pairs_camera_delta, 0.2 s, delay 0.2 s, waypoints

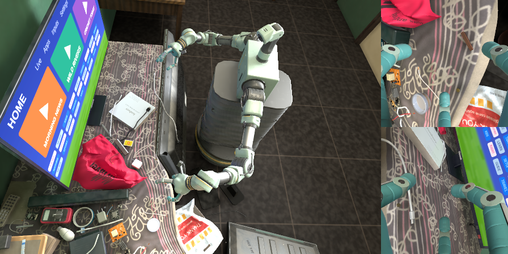R -170 -395 1405, -68 72 -18, -67 -70 -26, 64, tips 0 -51 147, 16 10 147, -44 25 147. L -110 279 1098, -71 25 65, 48 -51 71, 101, tips 0 63 147, 49 -28 147, -49 -28 147. Camera 1180, 11 -48 -87

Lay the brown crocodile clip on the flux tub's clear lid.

R: position x=+0 y=+0 z=+0 rotation rx=-0.6 ry=+0.0 rz=-0.3 grip=-1 thumb thumb_x=+0 thumb_y=+0 thumb_z=+0 index index_x=+0 index_y=-1 index_z=+0 middle middle_x=+0 middle_y=+0 middle_z=+0 | L: position x=+4 y=-11 z=+24 rotation rx=+0.1 ry=+0.1 rz=+0.0 grip=-31 thumb thumb_x=+0 thumb_y=-13 thumb_z=+0 index index_x=-16 index_y=+9 index_z=-7 middle middle_x=+16 middle_y=+9 middle_z=-8
